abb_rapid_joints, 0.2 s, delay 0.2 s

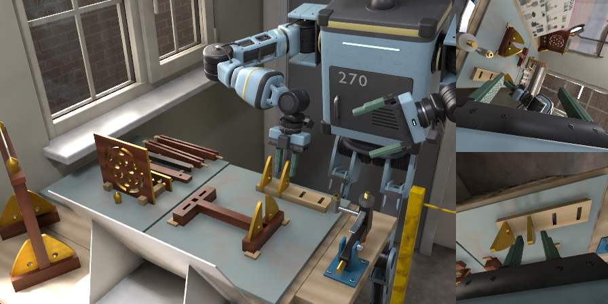R joints 96 35 -99 118 -112 80 -94, 413 -121 99, 21 0 -98, 1 100 0, 35. L joints 75 58 -56 118 -81 41 -107, 473 124 309, 37 -84 -41, 16 -37 91, 110. Torso joints 502. Base. Camera 1465 418 824, -71 -50 -49, -56 83 -5
T_ROB_R: MoveAbsJ [96.1,35.0,-99.1,117.6,-111.9,80.2,-94.0], vmax, fine, tool0;
T_ROB_R: g_MoveTo 35.5;
T_ROB_L: MoveAbsJ [75.4,58.5,-56.5,118.1,-80.9,41.3,-106.9], vmax, fine, tool0;
T_ROB_L: g_MoveTo 110.0;
Set_torso [502.1];
Set_base [0.0,0.0,0.0];

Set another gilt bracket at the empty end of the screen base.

T_ROB_R: MoveAbsJ [94.1,34.7,-100.4,116.6,-114.5,78.7,-93.7], vmax, fine, tool0;
